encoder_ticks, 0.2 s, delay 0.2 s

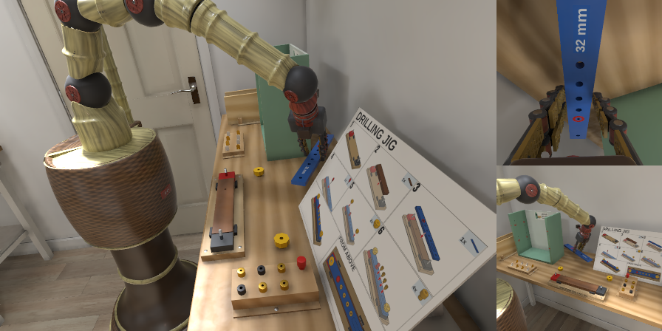R joints 5 20 61 45 37 58 73, 719 78 87, 8 50 -86, -99 16 0, 40. Torso joints 265. Base. Camera 777 -727 488, -29 83 -47, 96 26 -12
2108,2277,2741,2560,2465,2704,2877,40,265,0,0,2048

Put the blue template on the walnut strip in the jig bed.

2202,2130,2804,2682,2462,2701,2812,30,265,0,0,2048
